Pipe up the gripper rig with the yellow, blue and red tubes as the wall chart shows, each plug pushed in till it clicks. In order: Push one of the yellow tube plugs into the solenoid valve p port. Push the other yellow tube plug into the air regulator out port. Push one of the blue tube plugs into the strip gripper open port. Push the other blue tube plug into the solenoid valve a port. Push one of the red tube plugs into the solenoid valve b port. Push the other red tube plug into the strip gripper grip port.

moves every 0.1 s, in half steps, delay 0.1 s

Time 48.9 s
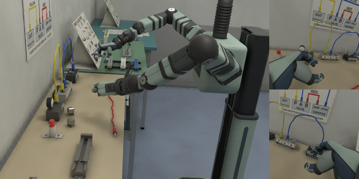C522 R464617643479579442402480508032t513517604i520562605m506562605r492534556e557565705 L476619547483554582597496523031t513483604i520439605m505438605r492466556e556552481

R518506481529488491500 L521502464462504495500
R517506480527490490500e474472471 L520502465462504495500
R517506480528490488500e473468466 L519504464462504495500
R516510482528490488500 L519506464462502495500
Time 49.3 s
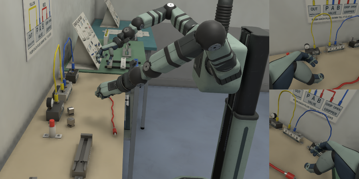C522 R468619639489590458401486496032t513517604i520562605m506562605r492534556e553558700 L481620539489576564598497520031t513483604i520439605m505438605r492466556e561541486

R514510481529492491500 L520508465462502495500
R514512481529494491500 L520508465460504494500
R514514481529494494500 L517508466460504494500
R511516481528496495500 L517510466462504495500
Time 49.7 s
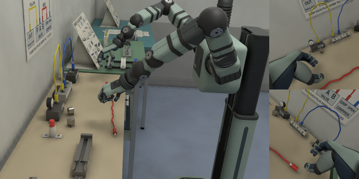C522 R471622635498597478401496489032t513517604i520562605m506562605r492534556e547551691 L484623530493591541598499518031t513483604i520439605m505438605r492466556e562533493

R510518483528496498500 L517512466462502495500
R512520484527498500500 L517516466459502495500
R511522485523498502500 L516518467462504495500
R508522489520498502500 L515522469466504495500
